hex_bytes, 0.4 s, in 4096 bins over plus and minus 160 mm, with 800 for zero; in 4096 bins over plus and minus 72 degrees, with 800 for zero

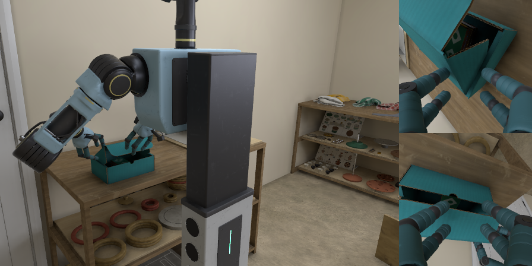R -249 410 1160, -45 86 23, -46 0 -89, 41, tips 19 -29 131, 19 29 131, -19 29 131, -19 -29 131. L -417 438 1183, 29 76 58, -34 65 -68, 41, tips 19 29 131, 19 -28 131, -19 -29 131, -19 29 131. Base. Camera 565, 1 28 96, 100 -2 0

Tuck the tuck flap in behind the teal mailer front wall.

80A7F2801800800800A27800800800800800800800800800800800800800800800800800800A738008008008007F2801800800800800800800800800800
